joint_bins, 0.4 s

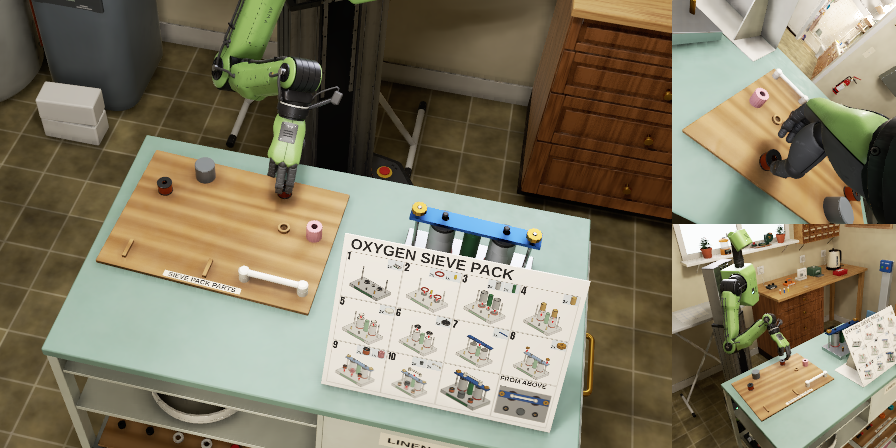R joints 0 25 134 -105 35, 412 -296 66, -5 -9 -99, 87 -50 0, 40, tips 15 20 125, 24 74 125, 6 74 125, -10 40 66. Torso joints 706. Base. Camera 1633 -705 1500, -58 25 -78, 35 94 4

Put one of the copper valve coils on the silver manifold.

124 130 130 128 131 105 128 128 128 128 128 128 128 128 128 128 128 128 128 128 128 128
